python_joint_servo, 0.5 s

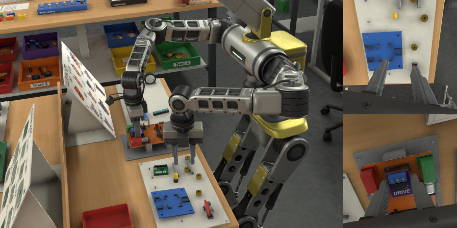R joints 99 10 -110 73 -75 75 64, 501 -21 62, 0 0 -100, -8 -100 0, 35. L joints 123 60 -122 101 -75 85 -74, 437 317 150, 0 0 -100, -94 34 0, 38. Torso joints 401. Base. Camera 769 1293 948, -25 -81 -53, -95 32 -5
right.servo_j([1.730, 0.168, -1.922, 1.274, -1.317, 1.315, 1.124])
right.gripper.move(0.035)
left.servo_j([2.152, 1.044, -2.126, 1.768, -1.303, 1.480, -1.287])
left.gripper.move(0.038)
torso.move(0.401)
base.move(0.000, 0.000, 0.000)

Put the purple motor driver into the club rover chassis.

right.servo_j([1.715, 0.164, -1.929, 1.268, -1.326, 1.301, 1.132])
right.gripper.move(0.025)
